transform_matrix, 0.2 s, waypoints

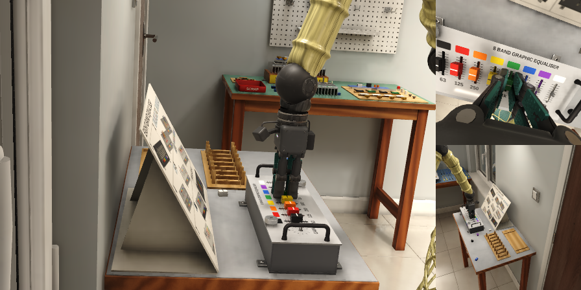R 618 -433 79, 1 0 -100, -81 -59 -1, 13. Camera 1751 53 517, -83 -48 -28, -52 85 7
matrix: 0.587 -0.810 0.008 0.618 -0.810 -0.587 0.002 -0.433 0.003 -0.008 -1.000 0.079; gripper: 0.013

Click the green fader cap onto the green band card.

matrix: 0.587 -0.810 0.010 0.617 -0.810 -0.586 0.004 -0.432 0.003 -0.011 -1.000 0.071; gripper: 0.000
